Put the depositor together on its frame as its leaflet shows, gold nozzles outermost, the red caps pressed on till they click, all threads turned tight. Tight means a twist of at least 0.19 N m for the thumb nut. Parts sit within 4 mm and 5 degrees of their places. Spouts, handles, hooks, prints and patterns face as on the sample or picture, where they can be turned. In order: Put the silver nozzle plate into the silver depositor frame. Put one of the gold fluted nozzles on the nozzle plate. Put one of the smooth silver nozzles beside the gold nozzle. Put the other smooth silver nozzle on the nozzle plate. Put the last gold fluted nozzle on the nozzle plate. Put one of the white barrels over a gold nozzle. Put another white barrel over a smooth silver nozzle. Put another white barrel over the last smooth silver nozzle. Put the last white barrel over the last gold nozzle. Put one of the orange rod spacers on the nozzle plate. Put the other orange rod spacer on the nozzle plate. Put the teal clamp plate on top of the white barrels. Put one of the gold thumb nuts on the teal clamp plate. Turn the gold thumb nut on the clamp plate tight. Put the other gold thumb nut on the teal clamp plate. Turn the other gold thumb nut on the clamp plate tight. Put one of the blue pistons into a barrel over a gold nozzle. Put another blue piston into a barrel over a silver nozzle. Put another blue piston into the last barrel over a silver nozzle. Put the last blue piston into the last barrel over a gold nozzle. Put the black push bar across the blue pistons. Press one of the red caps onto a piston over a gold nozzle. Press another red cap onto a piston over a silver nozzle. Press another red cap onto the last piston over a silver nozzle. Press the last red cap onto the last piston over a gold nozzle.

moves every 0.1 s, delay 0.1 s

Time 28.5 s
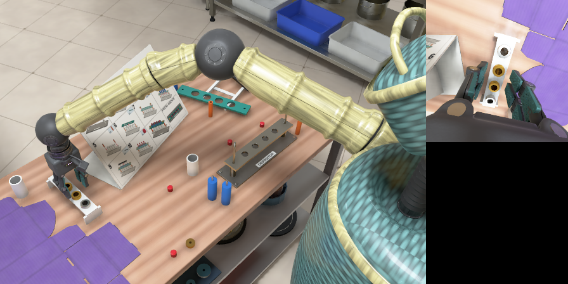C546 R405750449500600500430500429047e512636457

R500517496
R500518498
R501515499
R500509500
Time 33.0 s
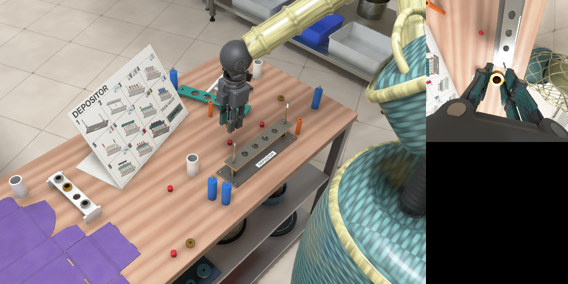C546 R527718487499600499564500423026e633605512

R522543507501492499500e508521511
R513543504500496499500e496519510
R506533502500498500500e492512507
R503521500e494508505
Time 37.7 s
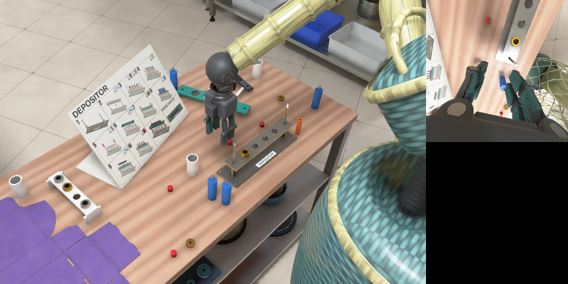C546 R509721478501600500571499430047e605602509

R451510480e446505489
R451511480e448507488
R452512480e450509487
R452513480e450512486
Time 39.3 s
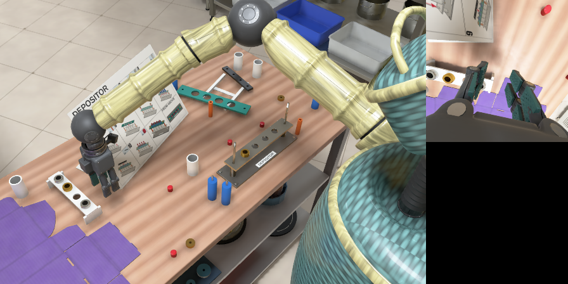C546 R425745444501600499571498430047e525633476

R471511489e479519480
R482509494e487513487
R491504499e495506495
R497501501501500501500e499502499
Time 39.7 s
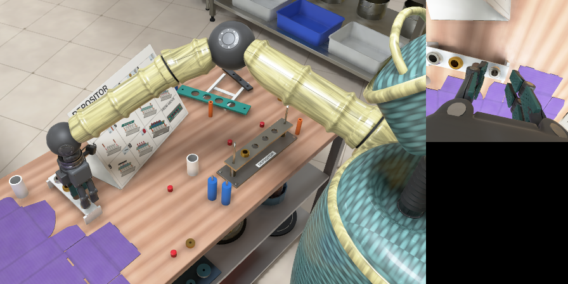C546 R414749440501600499571499430047e518640470

hold
hold
R501500500
hold
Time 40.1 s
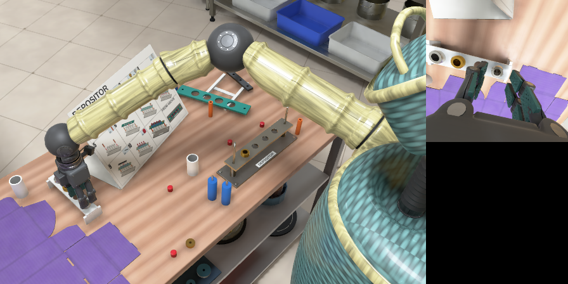C546 R414749440500600500571500430047e519640470

R500503500
R500508500
R501514500
R501517500
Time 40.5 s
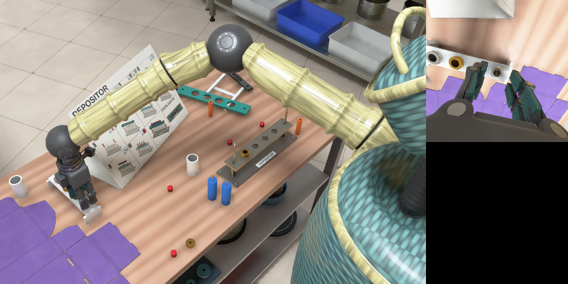C546 R414752440500600500571500430047e518641470

R500515500
R499511499
R500507500
hold
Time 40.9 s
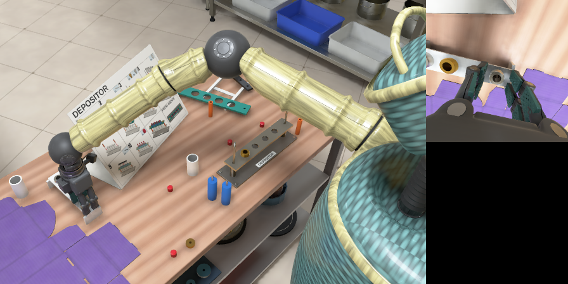C546 R414758440500600500571500430047e517644469

hold
R500499500500500500460
R500500500500500500460
R500500500500500500460
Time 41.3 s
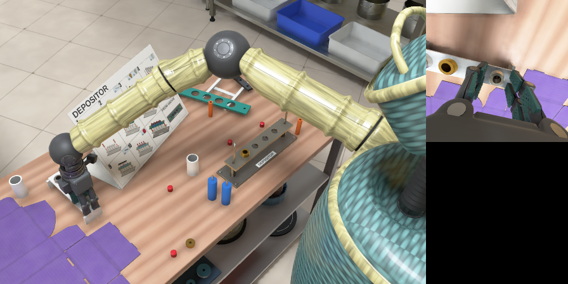C546 R414758440500600500571500430034e517644469

R500500500500500500466
hold
hold
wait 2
R500491500
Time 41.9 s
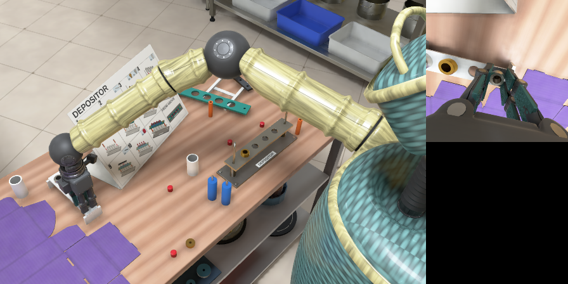C546 R414758440500600500571500430026e517644469

R501481500e505491504
R503474500
R507473502
R520475509
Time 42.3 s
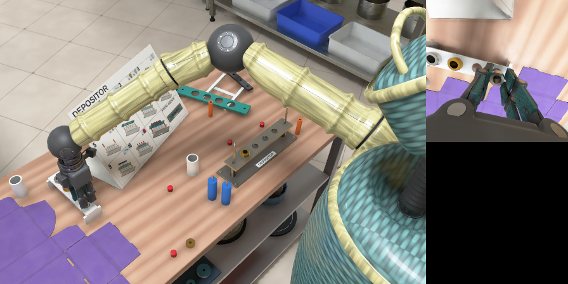C546 R415748440500600500571500430026e520638471

R534481516e528475526
R544484520
R547485522
R548485522e539474529
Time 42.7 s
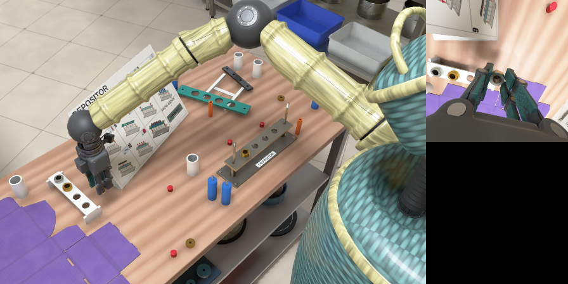C546 R433741448499600500571501430026e534626482

R548485521e540477528
R549486522e541478526
R549486523e543479524
R549486522e544480522
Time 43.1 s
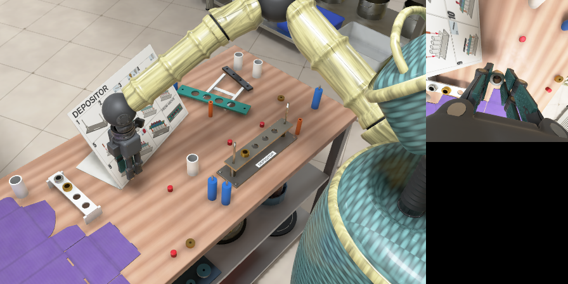C546 R454734458499600500571501430026e552616493

R548486521e545482521
R548486522e547483520
R549486523e549485519
R549486522e550487517
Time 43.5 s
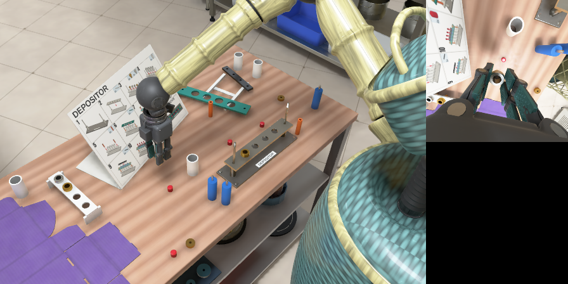C546 R475728467499600500571501430026e572608502

R550487522e551489516
R549488522e552491515
R549489523
R549491523
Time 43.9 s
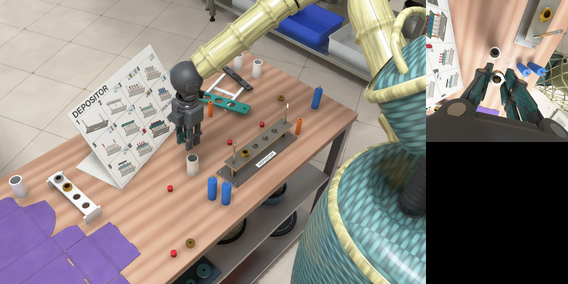C546 R496723476499600500571501430026e595604508

R550492523e557499511
R550494523e558504511
R550496523e558506509
R550500523e557509507
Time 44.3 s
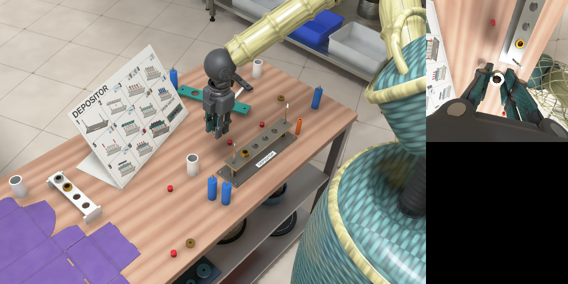C546 R518720486499600500571500430026e621605512

R549505523e556513506
R548513522e552517506
R545522520
R535532516500500499500
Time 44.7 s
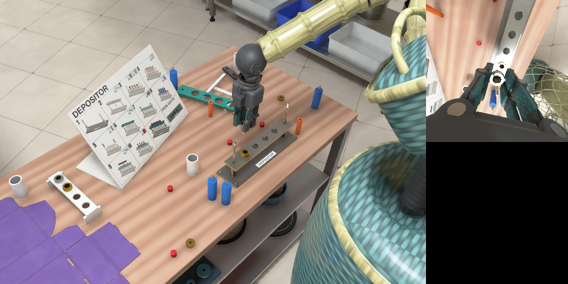C546 R539725495500600500571500430026e644612514

R523536511e514520507
R511531506e502516507
R505522502
R502511500
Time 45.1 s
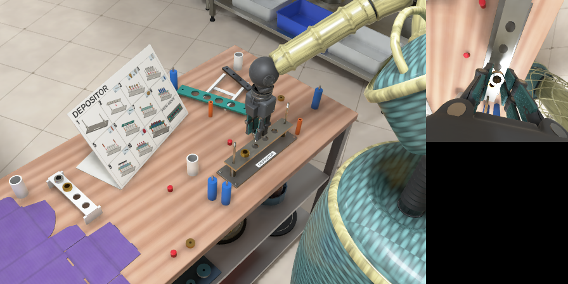C546 R545738498500600500571500430026e647619517

hold
hold
R499499500
hold
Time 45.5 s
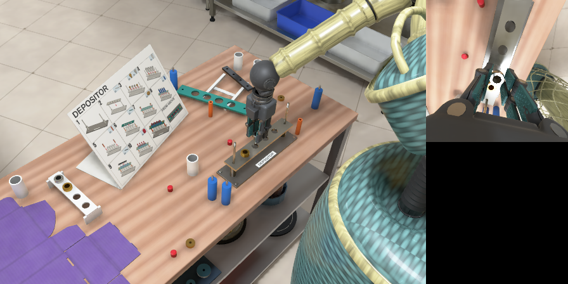C546 R545739498500600500571500430026e647619517

hold
R500506499
R500513500
R499514500
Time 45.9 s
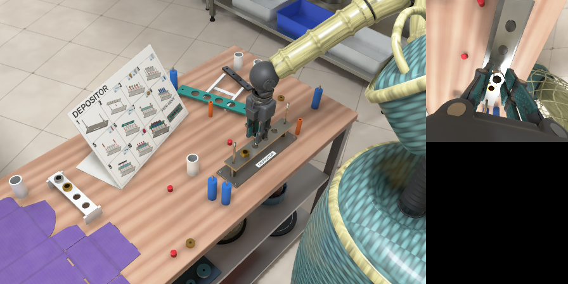C546 R545742498500600500572500430026e645620518

R499511500
R500513500
R500517499e493508504
R500515499e494508504
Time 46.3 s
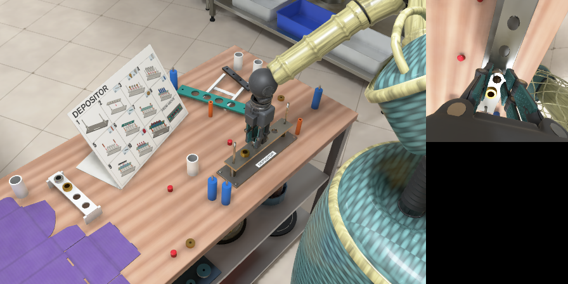C546 R545748498500600500571500430026e642622519

R500511500e496506503
R500505500
hold
hold
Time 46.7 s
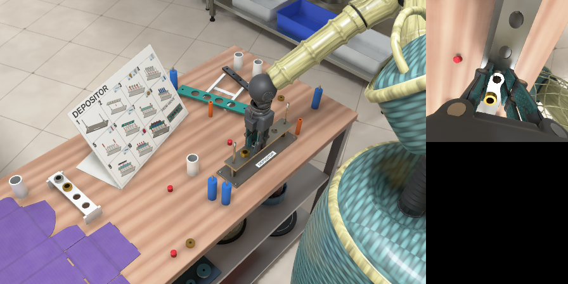C546 R545751498500600500571500430026e641623520

hold
R499500500500500500518
hold
hold
R500500499
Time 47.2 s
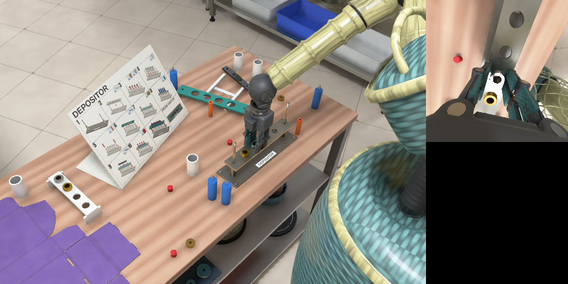C546 R545751499500600500571500430044e640623520

hold
hold
hold
R499491499
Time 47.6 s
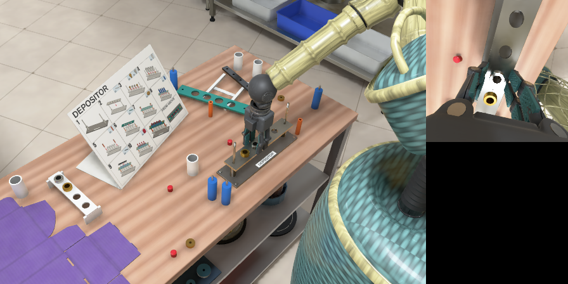C546 R545752498500600500571500430044e640623520

R498481498500501500504
R495469494500502500500e506487493
R490462490501503500500e503483492
R483459484501505500500e493478491
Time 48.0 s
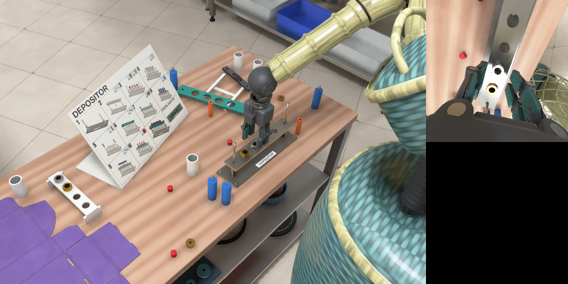C546 R543740496500600501569500428048e643618517

R476459478500507500500e483474490
R471462474499509500500e474473489
R468466472499511499500e468474489
R465470472500511500500e464475488
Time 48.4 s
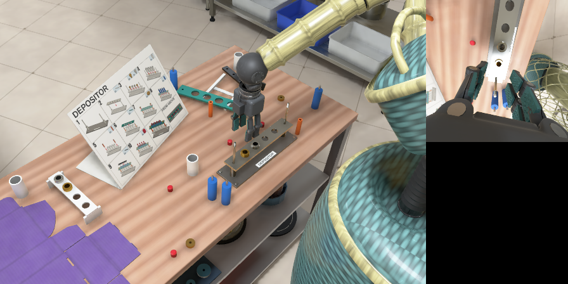C546 R531723486500600500559500419048e632606513

R463472472500512500500e462476486
R461474472499512500500e460477484
R459476472499513501500e458479483
R457478474500513501500e458481482
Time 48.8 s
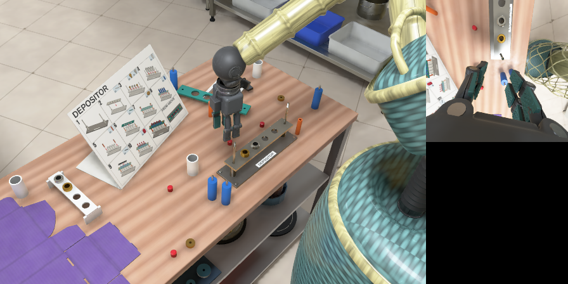C546 R514712474501600500543500410048e614595506

R456480475500513500500e457484481
R455482477500514500500e458486480
R454482478499514501500e459487480
R453483480499514501500e460489479
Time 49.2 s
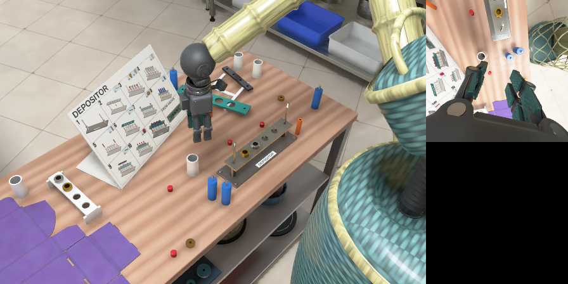C546 R494703464501600500524500403048e595589497

R452484482500514501500e459492478
R451485483500514501500e460495477
R450485485500514501500e460496477
R449487488500515501500e460499477
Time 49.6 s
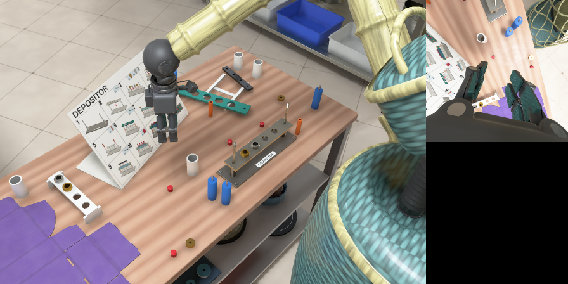C546 R473697457501600500502500400048e577586487

R448488490500515501500e460502477
R448491493500515501500e460506477
R448493495500514501500e460509477
R447496498500515501500e459512477
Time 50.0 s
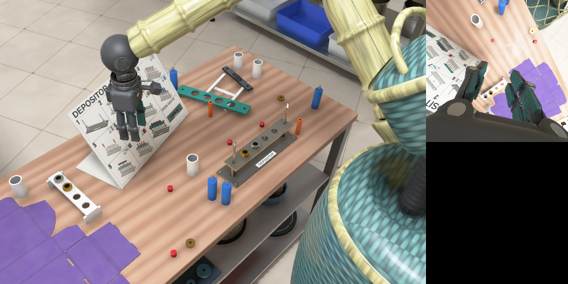C546 R450692454501600499480500402048e559588477

R446499500501515501500e458516478
R446503502501514501500
R447507504500514501500
R448511507500514501500
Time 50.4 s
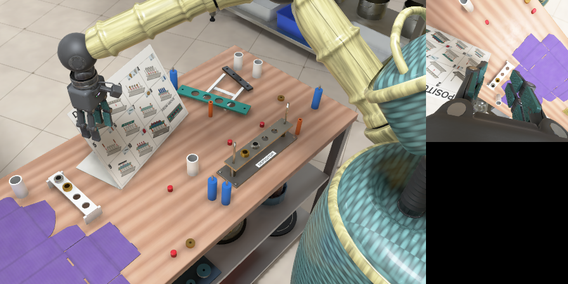C546 R426693454501600499459500409048e540597468

R450516508501513501500e459536481
R453524510501512501500
R456530511501512501500
R460536511501511501500
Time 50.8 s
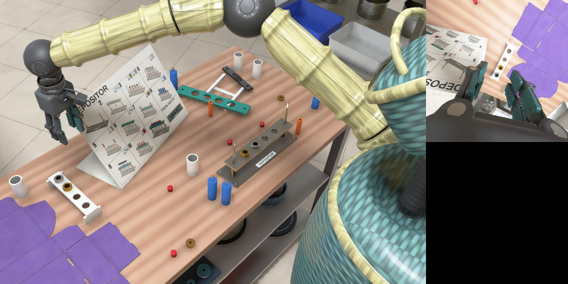C546 R406703458501600499442500418048e522615459

R465541510501509501500
R472545509501507501500
R477549509501506501500
R482552508501504501500e482550492
